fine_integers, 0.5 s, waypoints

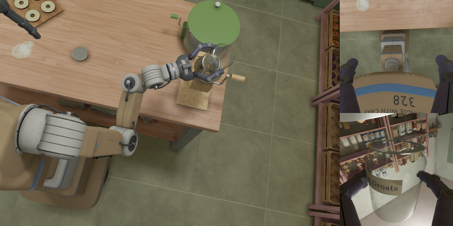R 427 -655 349, 49 -87 7, 83 49 25, 74, tips 0 -48 146, 0 43 146. L 280 -50 497, 0 0 -100, 0 -100 0, 126, tips 0 75 146, 0 -74 147. Camera -63 -475 1175, 30 -7 -95, 19 -97 13
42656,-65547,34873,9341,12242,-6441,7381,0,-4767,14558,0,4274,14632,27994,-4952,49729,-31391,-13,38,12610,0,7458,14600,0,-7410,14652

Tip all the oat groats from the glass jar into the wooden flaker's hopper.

43231,-64197,35273,9662,11864,-4930,5914,0,-1193,13867,0,-927,12734,28005,-4942,49722,-31403,-14,22,12610,0,7458,14600,0,-7410,14652
